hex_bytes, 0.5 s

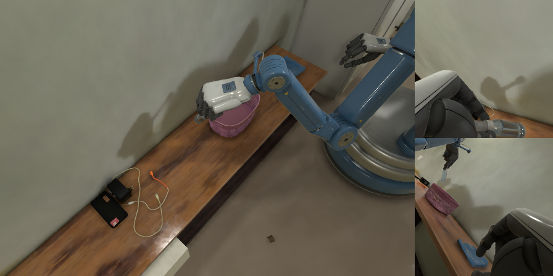R 665 950 1062, -64 77 7, -77 -64 -5, 12, tips 21 43 176, 31 90 178, 2 62 106, -14 57 94, -30 55 84. L -3 779 622, -30 95 6, 94 29 17, 6, tips 21 -47 177, 22 -86 178, 9 -64 89, -15 -61 79, -31 -59 72. Camera 1038, 0 84 55, 100 1 0

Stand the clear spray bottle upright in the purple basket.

800800800800800800EA3800800800800800800800800800800800800800800800BD3B387706AF6EEC09FFF800800800800800800800800800800800800800800800
